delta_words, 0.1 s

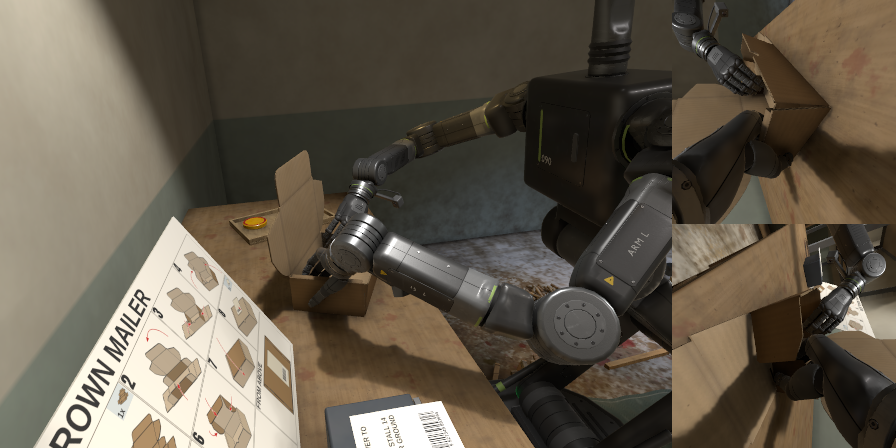R -23 454 908, -57 82 -7, 6 -5 -100, 0, tips 19 45 122, 20 57 126, 5 53 125, -12 49 122, -27 51 108. L -67 446 687, -62 78 6, -21 -9 -97, 7, tips 15 -41 123, 21 -62 124, 4 -63 125, -12 -63 122, -28 -65 109. Base. Camera 1277, -2 39 92, 100 6 0

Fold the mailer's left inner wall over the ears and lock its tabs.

R right 1 down 3 tipaway 0t497527485i500476490m500489494r501497498l500500500 L left 1 up 1 near 4 tipaway 4 tipleft 5 open 3t500501499i500498500m500497500r500496500l500498500 B500500500
